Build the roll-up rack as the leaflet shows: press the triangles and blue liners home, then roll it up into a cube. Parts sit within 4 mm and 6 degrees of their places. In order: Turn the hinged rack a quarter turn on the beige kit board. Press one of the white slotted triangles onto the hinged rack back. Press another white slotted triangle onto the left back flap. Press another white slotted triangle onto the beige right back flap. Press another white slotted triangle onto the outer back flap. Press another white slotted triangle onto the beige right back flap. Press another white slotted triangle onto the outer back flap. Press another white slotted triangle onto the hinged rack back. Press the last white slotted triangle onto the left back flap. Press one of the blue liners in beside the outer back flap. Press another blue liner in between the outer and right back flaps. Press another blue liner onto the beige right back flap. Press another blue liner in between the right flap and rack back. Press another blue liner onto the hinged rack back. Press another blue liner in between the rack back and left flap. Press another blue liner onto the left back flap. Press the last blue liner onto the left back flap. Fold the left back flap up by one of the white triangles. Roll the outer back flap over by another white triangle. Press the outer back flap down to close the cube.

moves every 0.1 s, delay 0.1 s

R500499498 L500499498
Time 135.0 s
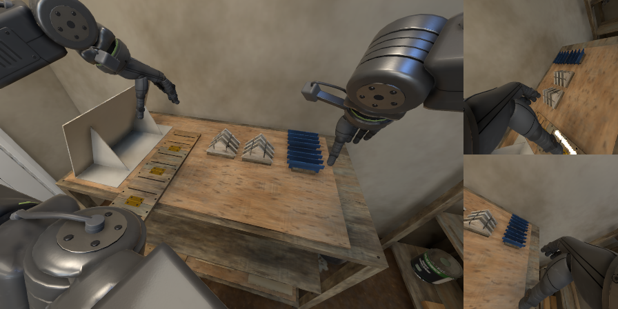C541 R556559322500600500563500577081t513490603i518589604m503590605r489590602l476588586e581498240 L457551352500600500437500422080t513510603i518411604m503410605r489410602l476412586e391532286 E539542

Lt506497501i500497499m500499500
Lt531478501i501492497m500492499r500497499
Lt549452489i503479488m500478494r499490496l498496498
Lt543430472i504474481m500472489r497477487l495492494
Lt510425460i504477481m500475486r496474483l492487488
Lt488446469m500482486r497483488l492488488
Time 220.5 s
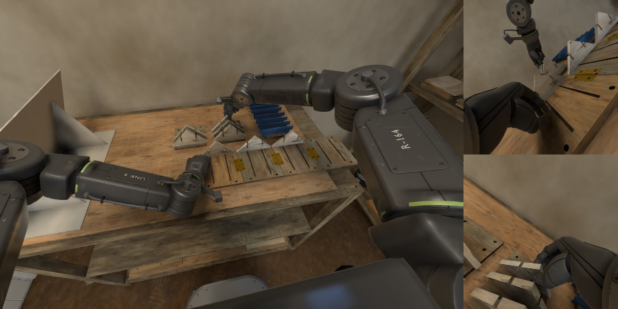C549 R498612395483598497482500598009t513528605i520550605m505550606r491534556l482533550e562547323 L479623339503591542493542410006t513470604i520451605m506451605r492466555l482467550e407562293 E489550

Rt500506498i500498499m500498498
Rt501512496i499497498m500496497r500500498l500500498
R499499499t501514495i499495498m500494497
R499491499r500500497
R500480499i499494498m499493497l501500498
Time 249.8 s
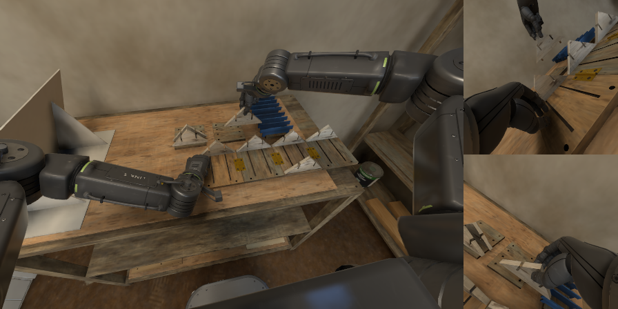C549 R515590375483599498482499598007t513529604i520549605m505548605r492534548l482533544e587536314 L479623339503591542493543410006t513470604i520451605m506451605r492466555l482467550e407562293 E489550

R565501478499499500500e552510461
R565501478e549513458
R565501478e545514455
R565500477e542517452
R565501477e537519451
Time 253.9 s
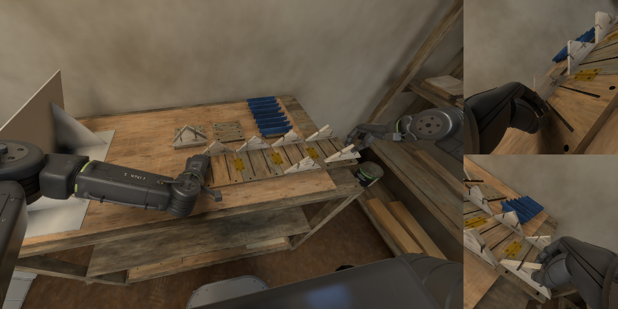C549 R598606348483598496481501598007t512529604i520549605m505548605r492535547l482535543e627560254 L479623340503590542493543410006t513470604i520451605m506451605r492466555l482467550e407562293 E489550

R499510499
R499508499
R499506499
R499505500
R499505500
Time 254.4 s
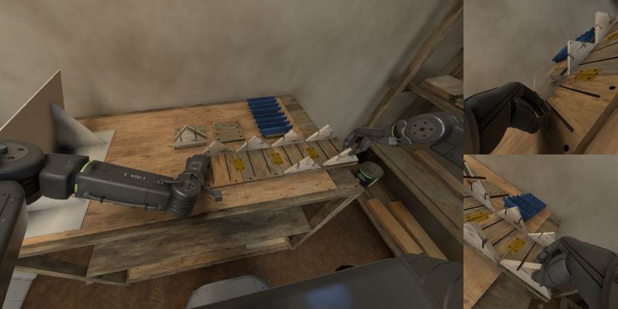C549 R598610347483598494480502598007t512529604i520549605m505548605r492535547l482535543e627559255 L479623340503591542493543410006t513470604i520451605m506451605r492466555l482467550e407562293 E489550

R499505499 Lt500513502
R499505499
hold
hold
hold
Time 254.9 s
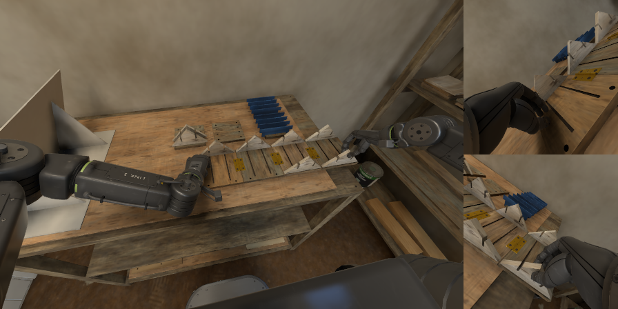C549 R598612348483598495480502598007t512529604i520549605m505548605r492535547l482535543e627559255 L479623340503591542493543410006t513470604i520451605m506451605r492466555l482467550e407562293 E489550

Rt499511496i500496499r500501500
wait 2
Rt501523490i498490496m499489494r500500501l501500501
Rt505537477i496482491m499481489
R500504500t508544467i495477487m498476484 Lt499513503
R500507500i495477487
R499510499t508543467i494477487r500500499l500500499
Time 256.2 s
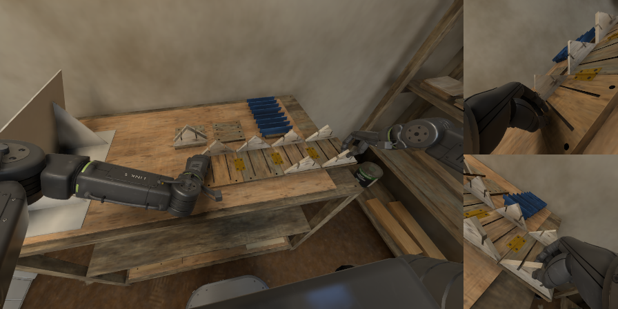C549 R599613349483598496480501598004t513531603i520548605m505548604r492536547l482535543e628559257 L479623340503590543493543410005t514469605i520451605m506451605r492466555l482467550e408562294 E489550

Lt497515502
hold
hold
Lt497516502
hold
Lt496516502
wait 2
R500506500
R500502500t506537477i497482491m498482490
R500501500t501514495i499494498m499493497 Lt496516502
Rt500499500i501500500m500501500
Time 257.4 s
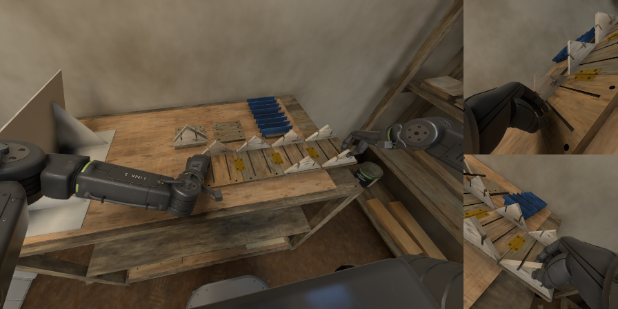C549 R599613349483598495480501598004t513531604i519548604m506547604r492536547l482535543e627559257 L479623340503590543493543410006t513470604i520451605m506451605r492466555l482467550e408562294 E489550

Rt500499500i501501500
Rt500499500i500502500m500502500
Rt500499500i500502500m500502500
Rt500497499i500504500m500504500
Ri500503500m500503500
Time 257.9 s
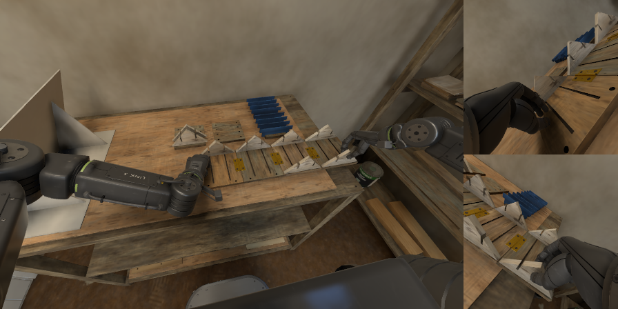C549 R598614348483598494480502598010t513527604i520550605m505550604r492536547l482535543e627559256 L479623340503591542493543410007t512471604i520451605m506451605r492466555l482467550e407561294 E489550

R498497499i500501500m500501500 L498503499t498518501i500497500m500497500
R499491499t500499500i500501500m500500501r500498502l500498502 L498497499t498520501i500495500m500495500
R498481499t500499501m500501501r500498505l500499504 L498488499t498521501e500489501
R495465499502498500500t500500501r500499504 L499471499t498519501e497480500
R490454497504497500500r500500503l500500502 L499456499e495470499
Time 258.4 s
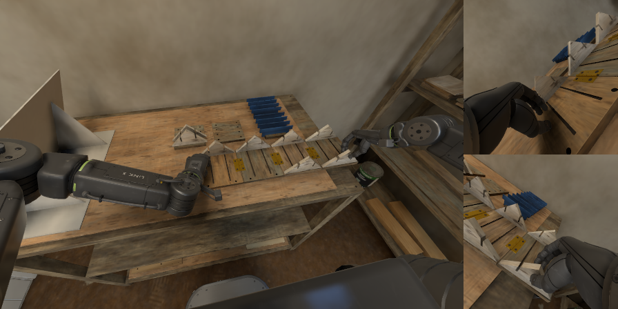C549 R598611348483598494480502598016t513524604i520553605m506553605r492534549l482533544e627559255 L479622339503591542493542410021t511480605i520447605m506447605r492466555l482467550e407560293 E489550

R480454494509493500500m500501500r500500502l500500503 L496446505499499499500t502493500e492464495
R469461492513490500500i500501500 L492446513496498498500t502486500e489460492
R460470492517487501500r500500502e500508489 L485458528491496496500t502486499
R457474492518486501500l500500501e499510492 L478473542487494494500
R456477491518486501500r500500502 L473486552485492493500
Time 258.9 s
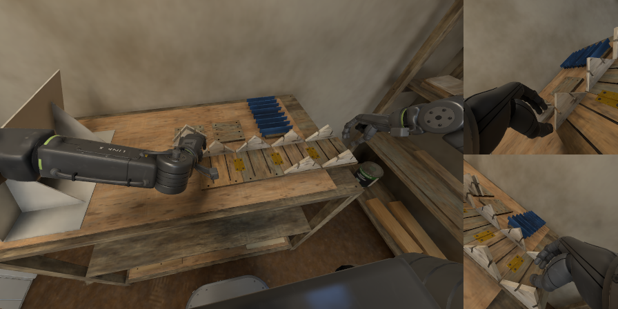C549 R589595347483598506470489595017t513525604i520554605m506554605r492534553l482533549e627560252 L477603344504592538495538408021t512479605i520446605m506446605r492466555l482467550e403546291 E489550

R457478491518486501500l501499501 L470492557484491492500
R458479491518486502500 L470496558484491491500t500499500
R461480492517487502500 L470497558484492491500e514496509
R468484493514489502500 L471501555485492492500
R477488495510492501500 L474504550487493493500
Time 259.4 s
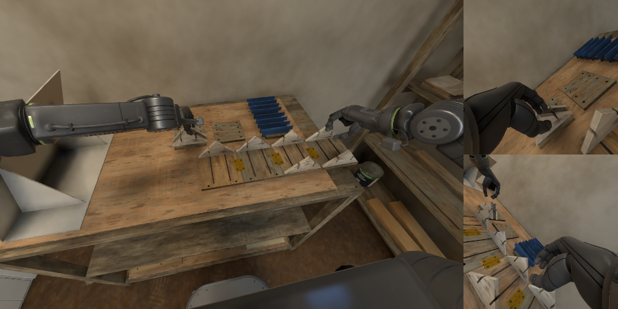C549 R572585344479594528452465581017t513525604i520554605m506554605r492534555l482533550e627563249 L466600366511598516510515402017t512476604i520446605m506446605r492466555l482467550e404542291 E489550

R487493496 L481510536491495495500
L487514521495497497500
L493512509498498499500
R498499498
hold
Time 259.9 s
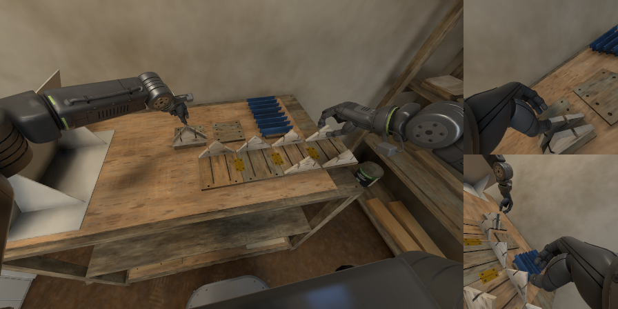C549 R566582343476591534447458574017t513525604i520554605m506554605r492534555l482533550e627563248 L459603380517598503517500401017t512476604i520446605m506446605r492466555l482467550e411545295 E489550

L499501499
hold
hold
hold
hold
hold
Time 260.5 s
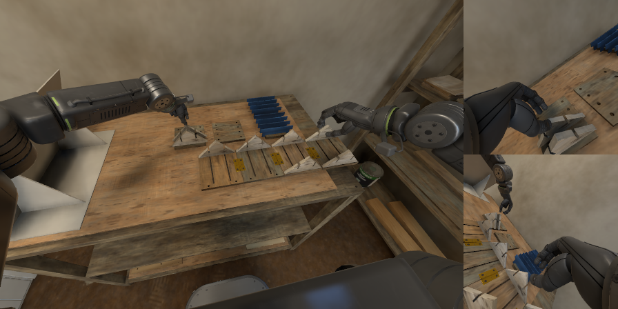C549 R566582343476591534447458574017t513525604i520554605m506554605r492534555l482533550e627563249 L459604381517598504517501402017t512476604i520446605m506446605r492466555l482467550e411546295 E489550

L499499498
L498500498
hold
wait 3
L499504498499500500500
L499509498
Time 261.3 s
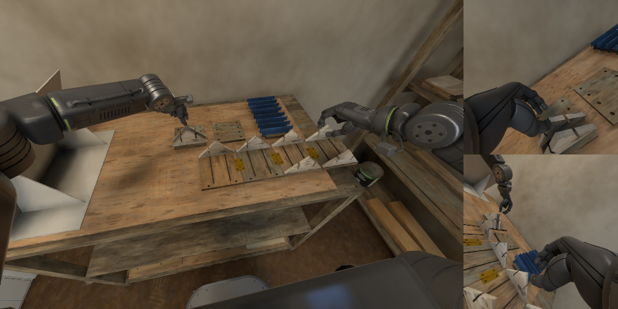C549 R566582343476591534447458574017t513525604i520554605m506554605r492534555l482533550e627563249 L458604381517598504517501402017t512476604i520446605m506446605r492466555l482467550e411546295 E489550

L499515498
L499517498
L499517498
L499514498
L499509498
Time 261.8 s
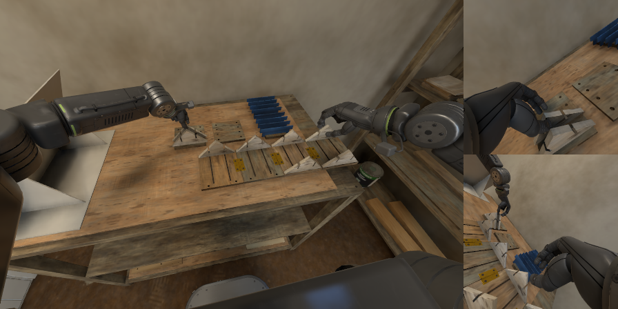C549 R566582343476591534447458574017t513525604i520554605m506554605r492534555l482533550e627563249 L458610380517599503517499402017t512476604i520446605m506446605r492466555l482467550e411549296 E489550

hold
hold
Lt500498500i500503500m500503500
Lt500495500i500505500m500505500
Li500505500
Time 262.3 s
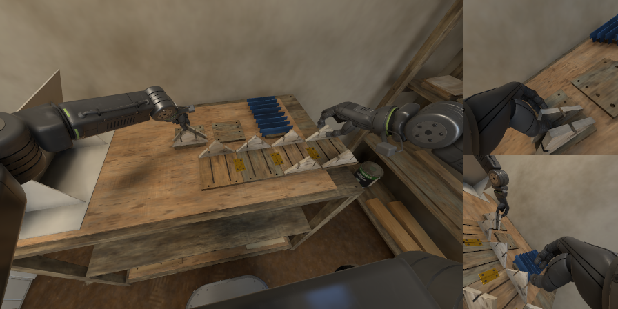C549 R566582343476591534447458574017t513525604i520554605m506554605r492534555l482533550e627563249 L458612380517599503517500402016t512475604i520447605m506446605r492466555l482467550e411550296 E489550

Lt500496500i500506500m500505500
Lt500499500i500506500m500505500
Lt500498499i500502499m500501499
Lt501493498i499502499m499501499l500500499
Lt501487496i499503498m499502498r500500497l500500498
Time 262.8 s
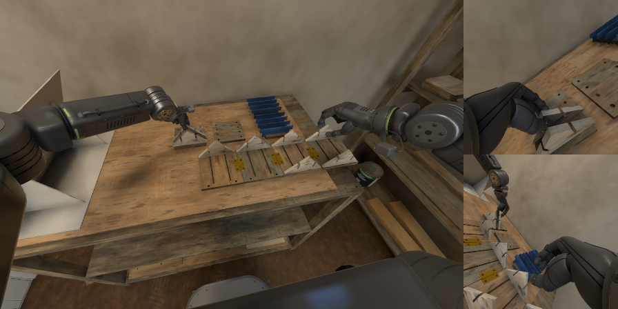C549 R566582343476591534447458574017t513525604i520554605m506554605r492534555l482533550e627563249 L458612380517599503517500402008t512474605i520453606m506452606r492466555l482467550e411550296 E489550

L500498499t502486496i499505498m499505498l501500498
L500490499t501488496i499506497l501500498e502493501
L499479499i499507497r500500498l501499498e501486500
L499463499r500500498
L501450497m500506497r500500498l500500498
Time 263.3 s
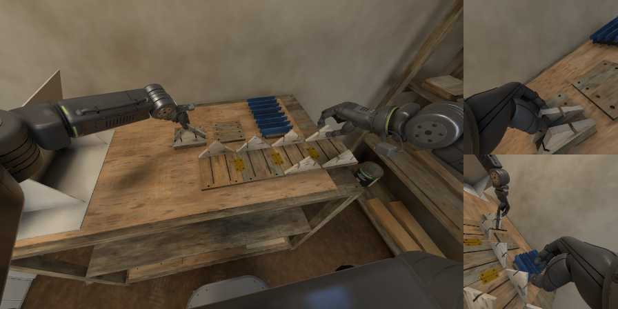C549 R566582343476591534447458574017t513525604i520554605m506554605r492534555l482533550e627563249 L458610380517599503517500402006t512471604i520452605m505451605r492466552l482467547e411548296 E489550

L512448490
L525455481r500500498l500500498
L540470472
L550485465e514482504
L556494462r500499498l500499499e519484506
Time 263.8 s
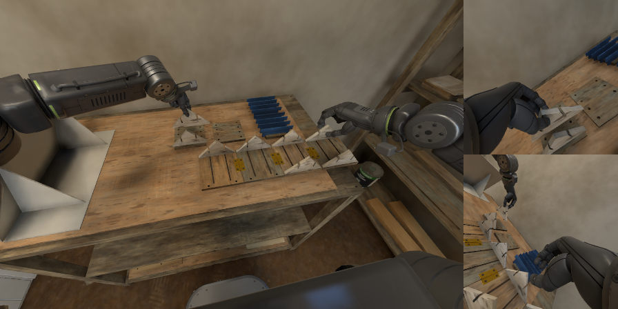C549 R566582343476591534447458574017t513525604i520554605m506554605r492534555l482533550e627563249 L465592376517598503518500402006t512471604i521452605m505451605r492466549l482466545e411538294 E489550

L557498460
L557499460
L557500460
L558500460
L558499460e539494511
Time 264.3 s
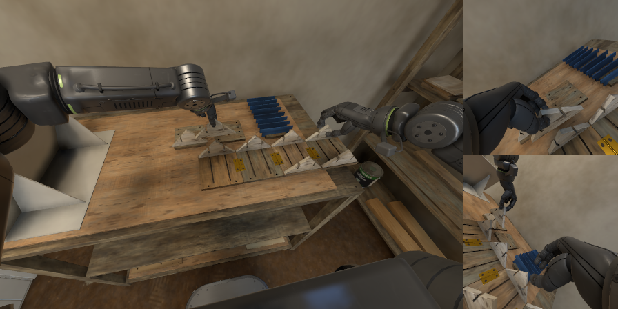C549 R566582343476591534447458574017t513525604i520554605m506554605r492534555l482533550e627563249 L489590360517599503518500402006t512471604i521452605m505451605r492465548l482465544e420533297 E489550

L558499460500499500500e543490509
L557499460e549482505
L557499459e552484503
L555501461e548499505
L546510467e540512506
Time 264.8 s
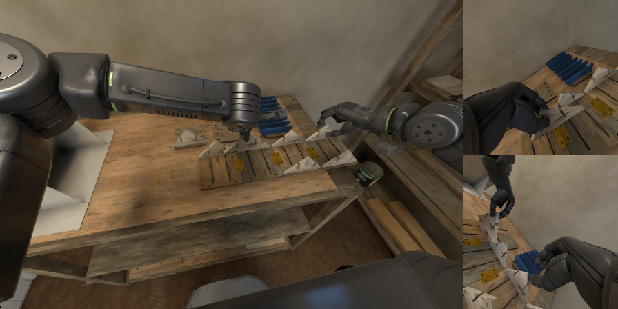C549 R566582343476591534447458574017t513525604i520554605m506554605r492534555l482533550e627563249 L513590343517599503519500402006t512471604i521452605m505451605r492465548l482465544e438528301 E489550

L534521475e530526508
L520528485e518532508
L509531492e509532507
L502530496e503531506
L500526498500500499500e500531505
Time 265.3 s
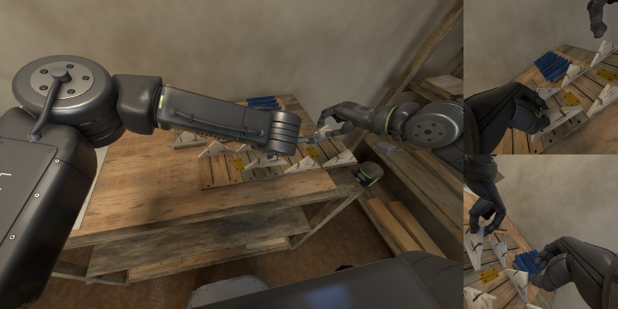C549 R566582344476591534447458574017t513525604i520554605m506554605r492534555l482533550e627563249 L527598334517599503519500402006t512471604i521452605m505451605r492465548l482465544e450537303 E489550

L499516499e499522503
L499508499e499515502
Re500502500 Le500505500
hold
hold
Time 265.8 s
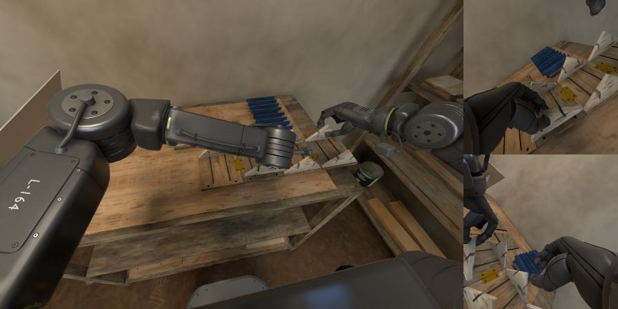C549 R566583343476591534447458574017t513525604i520554605m506554605r492534555l482533550e627563249 L527606334517598503519499402006t512471604i521452605m505451605r492465548l482465544e450546305 E489550

hold
hold
hold
Lt502488496i498507498r500499499l500500499
hold
hold
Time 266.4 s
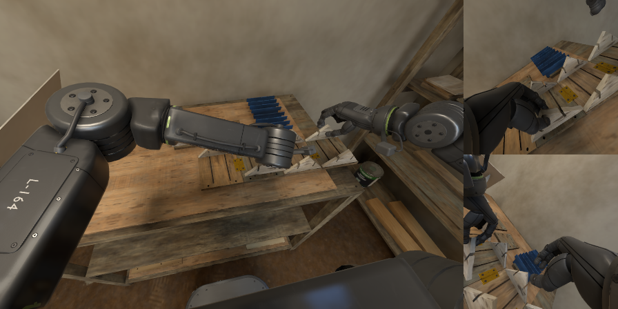C549 R566582343476591534447458574017t513525604i520554605m506554605r492534555l482533550e627563249 L527605334517598503519500402006t512471604i520452605m505451605r492465547l482465543e450545305 E489550

L499504500499498502500
L499508500498497503500
L499510500
L499509500
L499507499
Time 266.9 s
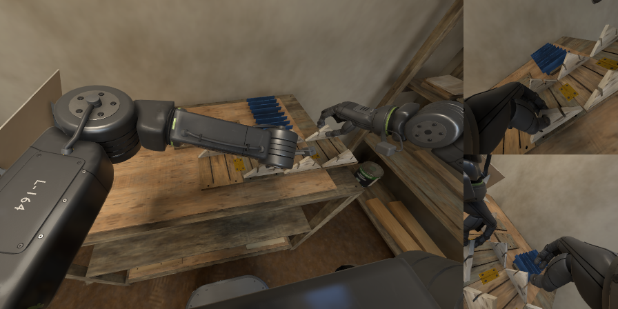C549 R566582343476591534447458574017t513525604i520554605m506554605r492534555l482533550e627563249 L527608334515599501521498402006t512471604i520452605m505452605r492464547l482465543e451546305 E489550

L499506499
L499505499
L499505499
L499505499
L499505499e501510501
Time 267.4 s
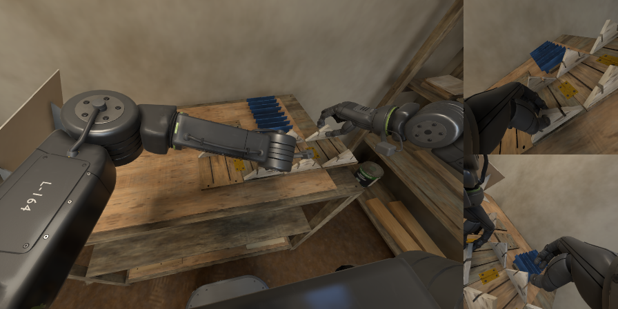C549 R566582343476591534447458574017t513525604i520554605m506554605r492534555l482533550e627563249 L527611334515599501521498402006t512471604i520452605m505452605r492464547l482465543e452548305 E489550

Re500500500
L499502498
hold
hold
hold
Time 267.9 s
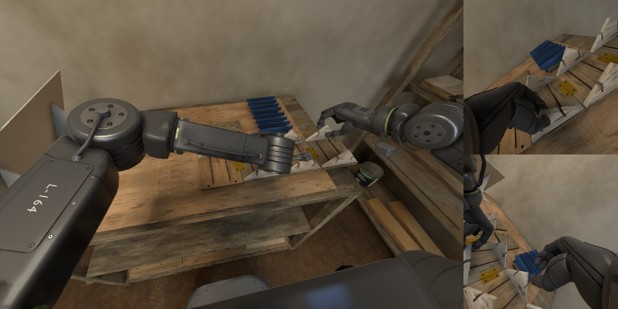C549 R566583344476591534447458574017t513525604i520554605m506554605r492534555l482533550e627564249 L527612334515599502521498402006t512471604i520452605m505452605r492464547l482465543e452551305 E489550

Lt502483494i498509496m500507497r499500501l500500501
Lt505469484i496517492m499515492
L499504499t508456468i495525486m498522486r500500501
L499507499t509455465i493525485m497522485
L499510499t508454464i490525485m496522486
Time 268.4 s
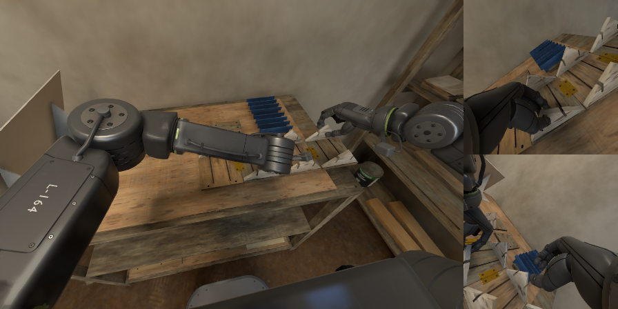C549 R566583344476591534447458574017t513525604i520554605m506554605r492534555l482533550e627564249 L527613334515599502521498402004t513470604i522454605m506453604r491464548l481465544e452552305 E489550

L498513499t508455465r500499499l501500499
L500512499
L501512500i494525486m497523485
hold
L499511501
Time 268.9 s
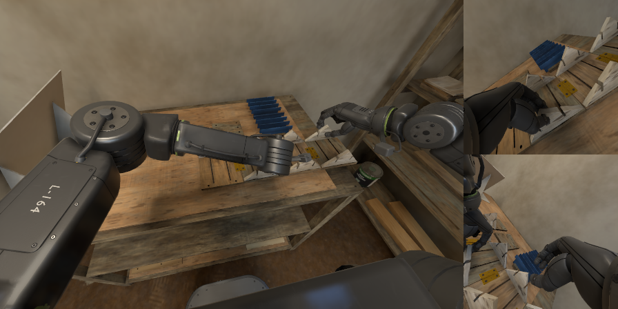C549 R566583344476591534447458574017t513525604i520554605m506554605r492534555l482533550e627564250 L528614335515599502521499402004t513470604i520453605m506453604r492464547l482465543e452553306 E489550

hold
hold
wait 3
L499505500
L499501500t506461476i496519490m498517490
L499500500t501485495i499507497m499506497
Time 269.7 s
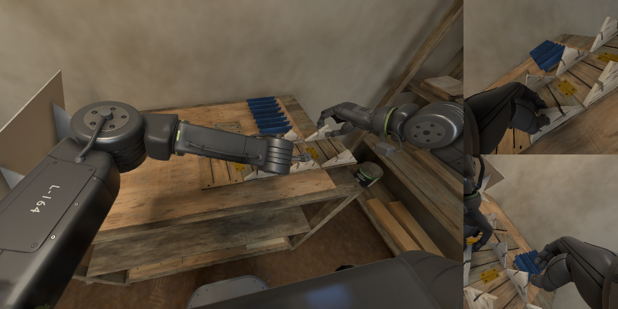C549 R566583344476591534447458574017t513525604i520554605m506554605r492534555l482533550e627564250 L527613335515599502521499402004t512470604i520454605m506453604r492464547l482465543e452553306 E489550

Lt500501500i500499500m500499500
R499499499
Lt500501499i500498500m500498500
Lt500501499i500498500m500498500
Lt500504499i500495500m500495500r500501501l500500501
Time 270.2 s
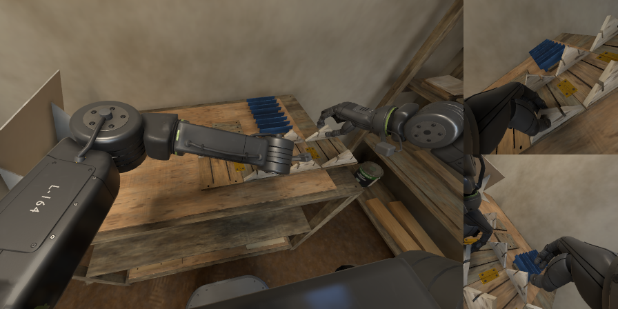C549 R566583344476591534447458574017t513525604i520554605m506554605r492534555l482533550e627564249 L527614334515599501521498402010t512474604i520452605m505451604r492464547l482465543e451553305 E489550

Lt501503500i500495500m500495501r500500503l501502502
L499498499m500497501r500501504l500501504
L499490499t500500501r500503504l500501503e503491500
L498480500t500499501m500499501r500502505e500481499
Re500500500 L489468505l500500503e491474498
